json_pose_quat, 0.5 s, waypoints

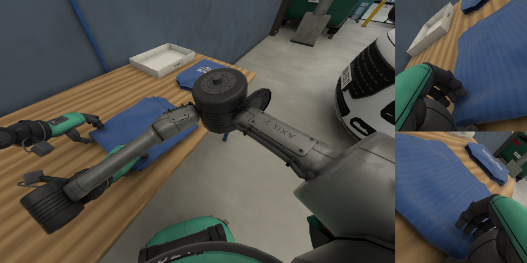R 386 119 32, 22 -13 -97, 84 -48 26, 42, tips 15 18 125, 21 76 125, 4 75 126, -13 74 121, -28 76 109. L 541 258 34, 21 -16 -96, -78 57 -26, 42, tips 15 -18 125, 21 -75 125, 4 -75 125, -12 -75 122, -28 -76 109. Base. Head -15 42. Camera 153 -22 447, 59 -19 -78, -26 -97 4
{"right": {"position": [0.386, 0.119, 0.032], "rotation": [0.113, 0.858, 0.496, 0.063], "gripper": 0.042, "thumb": [0.015, 0.018, 0.125], "index": [0.021, 0.076, 0.125], "middle": [0.004, 0.075, 0.126], "ring": [-0.013, 0.074, 0.121], "little": [-0.028, 0.076, 0.109]}, "left": {"position": [0.541, 0.258, 0.034], "rotation": [0.059, -0.448, 0.884, -0.120], "gripper": 0.042, "thumb": [0.015, -0.018, 0.125], "index": [0.021, -0.075, 0.125], "middle": [0.004, -0.075, 0.125], "ring": [-0.012, -0.075, 0.122], "little": [-0.028, -0.076, 0.109]}, "base": [0.000, 0.000, 0.000], "head": [-0.263, 0.734]}

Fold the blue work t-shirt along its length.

{"right": {"position": [0.384, 0.121, 0.034], "rotation": [0.103, 0.860, 0.497, 0.059], "gripper": 0.040, "thumb": [0.015, 0.019, 0.124], "index": [0.021, 0.074, 0.125], "ring": [-0.013, 0.075, 0.121], "little": [-0.027, 0.076, 0.109]}, "left": {"position": [0.539, 0.259, 0.035], "rotation": [0.056, -0.449, 0.885, -0.109], "gripper": 0.040, "thumb": [0.015, -0.019, 0.124], "little": [-0.028, -0.077, 0.109]}}
